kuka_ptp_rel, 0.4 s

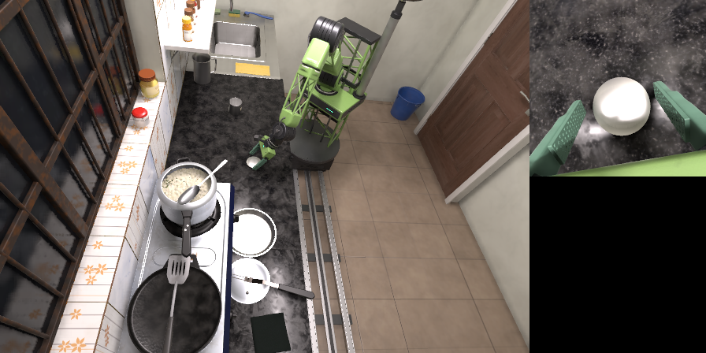R joints -16 42 105 -65 28 -70, 919 143 29, 42 -32 -85, -59 -80 1, 94. Torso joints 532. Base. Camera 1726 775 1248, -50 -34 -79, -68 72 13

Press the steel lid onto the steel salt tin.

PTP_REL {A1 0.03, A2 0.80, A3 0.23, A4 -1.78, A5 -0.43, A6 1.98}
